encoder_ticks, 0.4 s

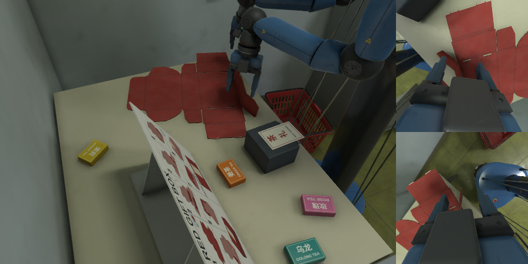R joints -1 -15 108 -12 -95 102, 332 -259 890, -3 -21 -98, -98 20 -1, 70. L joints -42 -2 97 -12 -99 111, 355 31 896, 9 21 -97, 94 -33 1, 73. Torso joints 824. Base. Camera 468 855 1537, 3 -70 -72, -100 -4 0
2038,1873,3281,1909,967,3205,70,1569,2025,3150,1907,923,3314,73,824,0,0,2048

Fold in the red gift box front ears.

2058,1893,3265,1917,936,3288,70,1609,1980,3192,1979,854,3772,73,824,0,0,2048
